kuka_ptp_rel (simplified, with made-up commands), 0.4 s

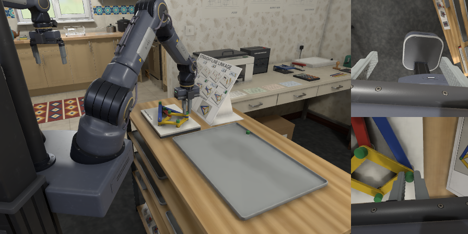R joints 0 46 -32 84 6 46 -58, 509 -378 69, 0 0 -100, 53 -85 0, 15. L joints -16 10 0 97 -20 79 21, 402 193 326, 0 0 -100, 0 -100 0, 110. Torso joints 558. Base. Camera -544 -484 536, 89 14 -42, 14 -99 -2

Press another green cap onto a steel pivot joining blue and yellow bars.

R: PTP_REL {A1 -0.61, A2 -1.17, A3 -0.28, A4 0.31, A5 -0.43, A6 0.83, A7 0.27}
R: GRIP(0.0)
L: PTP_REL {A1 -0.03, A2 -0.26, A3 0.01, A4 0.25, A5 -0.01, A6 -0.04, A7 0.03}
